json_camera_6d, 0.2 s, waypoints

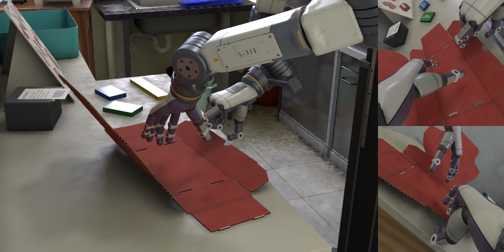R 65 31 1223, -29 93 22, -82 -13 -56, 31, tips 16 15 107, 16 79 108, 6 43 74, -10 40 66, -21 39 59. L -11 46 1085, 8 96 28, 52 20 -83, 59, tips 73 -49 110, 23 -119 118, 4 -126 121, -16 -132 110, -35 -114 95. Base. Camera 1311, 0 -92 -39
{"right": {"position": [0.065, 0.031, 1.223], "rotation": [0.494, 0.340, -0.800, -0.819, -0.129, -0.560], "gripper": 0.031, "thumb": [0.016, 0.015, 0.107], "index": [0.016, 0.079, 0.108], "middle": [0.006, 0.043, 0.074], "ring": [-0.010, 0.040, 0.066], "little": [-0.021, 0.039, 0.059]}, "left": {"position": [-0.011, 0.046, 1.085], "rotation": [0.852, -0.210, 0.481, 0.518, 0.197, -0.832], "gripper": 0.059, "thumb": [0.073, -0.049, 0.110], "index": [0.023, -0.119, 0.118], "middle": [0.004, -0.126, 0.121], "ring": [-0.016, -0.132, 0.110], "little": [-0.035, -0.114, 0.095]}, "base": [0.000, 0.000, 0.000]}

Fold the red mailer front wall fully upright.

{"right": {"position": [0.064, 0.031, 1.223], "rotation": [0.494, 0.340, -0.800, -0.819, -0.129, -0.560], "gripper": 0.030, "thumb": [0.015, 0.015, 0.107], "index": [0.015, 0.078, 0.108], "middle": [0.006, 0.044, 0.073], "ring": [-0.010, 0.040, 0.066], "little": [-0.021, 0.039, 0.058]}, "left": {"position": [-0.011, 0.046, 1.085], "rotation": [0.850, -0.214, 0.481, 0.520, 0.199, -0.831], "gripper": 0.096, "thumb": [0.019, 0.009, 0.125], "index": [0.021, -0.108, 0.123], "middle": [0.004, -0.108, 0.125], "ring": [-0.013, -0.112, 0.120], "little": [-0.028, -0.105, 0.102]}, "base": [0.000, 0.000, 0.000]}
